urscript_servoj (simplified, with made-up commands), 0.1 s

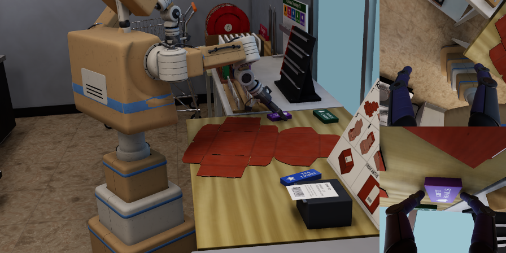R joints 93 4 -113 67 -65 -30 84, 592 -174 15, 59 -21 -78, 34 94 0, 73, tips 0 -46 146, 0 44 146. L joints 128 28 -102 112 -83 31 -97, 354 206 195, 0 0 -100, 0 -100 0, 126, tips 0 75 146, 0 -74 147. Torso joints 429. Base. Camera -767 -1512 669, 53 78 -34, 81 -58 -7
right: servoj([1.6249, 0.0724, -1.9648, 1.1725, -1.1367, -0.5193, 1.4612])
right: rq_move(106)
right: set_thumb([0.000, -0.046, 0.146])
right: set_index([0.000, 0.044, 0.146])
left: servoj([2.2426, 0.4831, -1.7777, 1.9488, -1.4542, 0.5469, -1.7014])
left: rq_move(0)
left: set_thumb([0.000, 0.075, 0.146])
left: set_index([0.000, -0.074, 0.147])
set_torso([0.429])
set_base([0.000, 0.000, 0.0000])

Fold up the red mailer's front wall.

right: servoj([1.6275, 0.0712, -1.9628, 1.1708, -1.1394, -0.5169, 1.4603])
right: rq_move(103)
right: set_thumb([0.000, -0.047, 0.146])
right: set_index([0.000, 0.046, 0.146])
set_base([0.000, 0.000, 0.0002])
